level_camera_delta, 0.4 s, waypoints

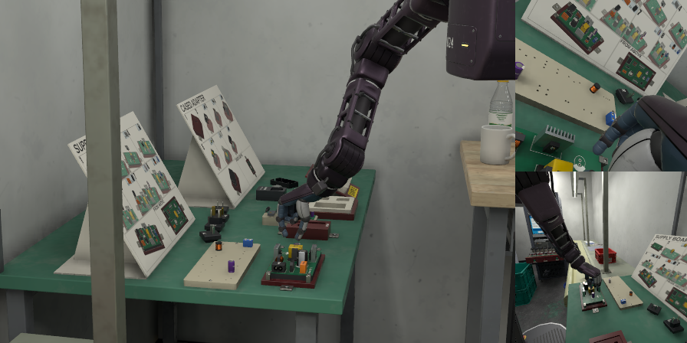R 73 510 1682, -6 100 4, -83 -7 55, 8, tips 12 25 104, 13 55 105, 5 36 62, -8 33 56, -18 33 50. Base. Camera 579, 0 22 98, 100 -1 0

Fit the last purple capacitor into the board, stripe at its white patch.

R440490463502428507504t500497500i499502500m501500500l501500500 B500500500
